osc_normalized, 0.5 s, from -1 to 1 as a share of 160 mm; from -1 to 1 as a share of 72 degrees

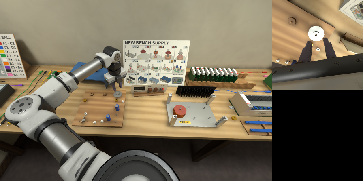R 739 112 86, 0 0 -100, 63 -78 0, 32. Base. Head 0 48. Camera 249 0 607, 67 0 -74, 0 -100 0

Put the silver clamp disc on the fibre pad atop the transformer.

[0.008, 0.025, -0.084, -0.003, 0.002, 0.030, 0.42, 0.000, 0.000, 0.000, 0.000, 0.000]
